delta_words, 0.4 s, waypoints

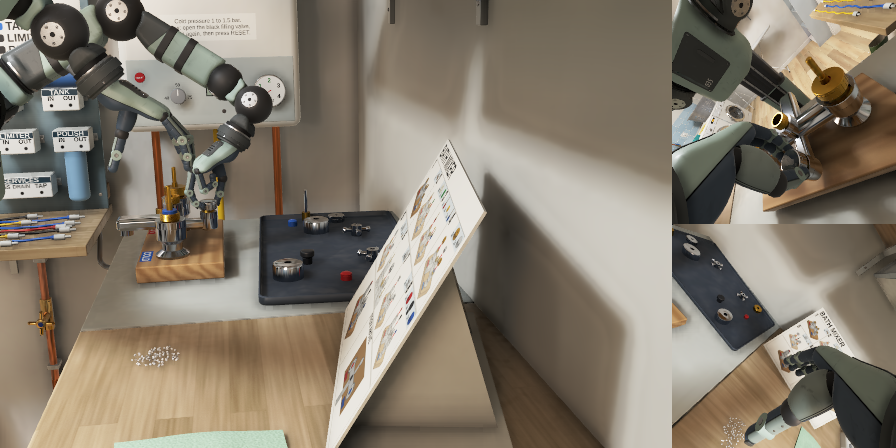R -256 185 1020, 0 100 0, 99 0 15, 81, tips 13 -10 103, 18 89 104, 3 90 105, -11 90 102. L -247 328 1393, 1 100 0, 88 -1 47, 23, tips 20 -22 104, 20 -58 105, 4 -56 104, -9 -35 47. Base. Camera 433, -1 26 97, 100 2 0

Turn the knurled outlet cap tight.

R left 1 up 1 away 2 tipaway 0 L left 1 away 2 ccw 11 open 3t496502500i501500500m500498500r500500502 B500500500
